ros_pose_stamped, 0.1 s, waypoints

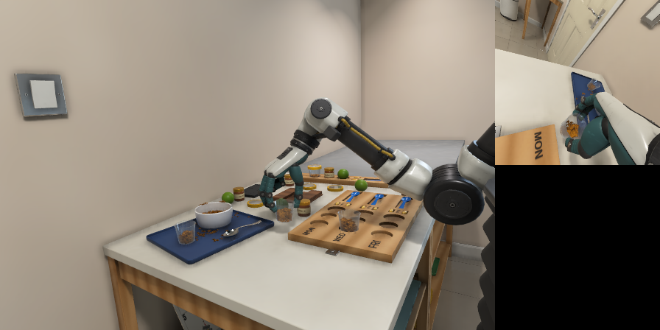R 527 -215 80, 1 0 -100, 77 64 0, 41, tips 15 17 125, 23 74 125, 6 73 125, -10 42 56, -21 41 51. Base. Camera 262 448 316, 46 -87 -18, -89 -46 -7
pose: {position: {x: 0.5269, y: -0.2155, z: 0.0801}, orientation: {x: 0.424, y: 0.906, z: 0.000, w: 0.003}}
gripper: {position: 0.0414}
thumb: {thumb_x: 0.0152, thumb_y: 0.0171, thumb_z: 0.1245}
index: {index_x: 0.0234, index_y: 0.0735, index_z: 0.1255}
middle: {middle_x: 0.0057, middle_y: 0.0734, middle_z: 0.1254}
ring: {ring_x: -0.0102, ring_y: 0.0419, ring_z: 0.0564}
little: {little_x: -0.0214, little_y: 0.0406, little_z: 0.0514}
base: {forward: 0.0000, left: 0.0000, turn_left: 0.000}

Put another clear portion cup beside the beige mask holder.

pose: {position: {x: 0.4608, y: -0.2713, z: 0.0696}, orientation: {x: 0.459, y: 0.888, z: 0.000, w: 0.001}}
gripper: {position: 0.0272}
thumb: {thumb_x: 0.0161, thumb_y: 0.0289, thumb_z: 0.1231}
index: {index_x: 0.0231, index_y: 0.0671, index_z: 0.1243}
middle: {middle_x: 0.0056, middle_y: 0.0682, middle_z: 0.1241}
ring: {ring_x: -0.0106, ring_y: 0.0422, ring_z: 0.0557}
little: {little_x: -0.0211, little_y: 0.0408, little_z: 0.0513}
base: {forward: -0.0001, left: 0.0000, turn_left: 0.000}
